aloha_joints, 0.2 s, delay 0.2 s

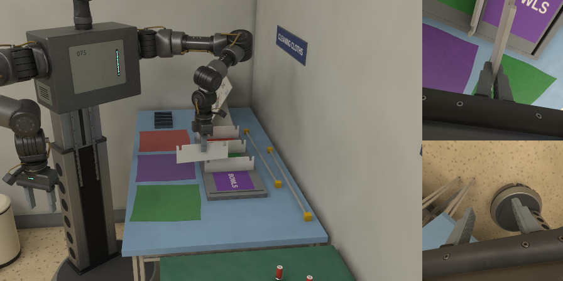R joints 103 57 -125 127 -67 -8 36, 389 -372 974, 0 0 -100, -86 -51 0, 60. L joints 94 42 -116 128 -68 -11 55, 393 273 957, -1 -2 -100, 88 -47 0, 5. Torso joints 835. Base. Camera 1482 -736 1662, -66 63 -41, 69 72 1
[1.641, 0.740, -2.026, 2.235, -1.192, -0.196, 0.955, 0.05, 1.803, 0.988, -2.182, 2.210, -1.161, -0.134, 0.621, 0.54, 0.835, 0.000, 0.000, 0.000]

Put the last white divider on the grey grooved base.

[1.640, 0.744, -2.026, 2.237, -1.191, -0.198, 0.952, 0.00, 1.803, 0.986, -2.182, 2.210, -1.162, -0.135, 0.624, 0.54, 0.835, 0.000, 0.000, -0.138]
